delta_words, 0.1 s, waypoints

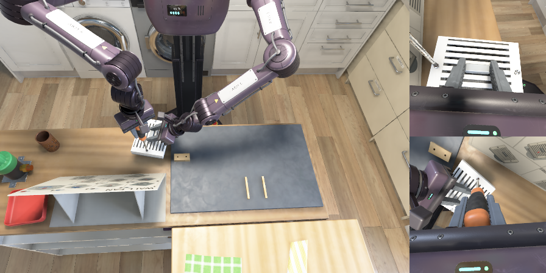R -187 761 438, 0 100 0, -81 0 -59, 29. L -175 897 507, -76 63 12, 15 0 99, 39. Base. Camera 1000, 4 87 49, 100 -4 0

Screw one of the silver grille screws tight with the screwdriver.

R left 2 down 2 cw 27 close 29 L right 1 down 4 ccw 1 close 10 B500500500
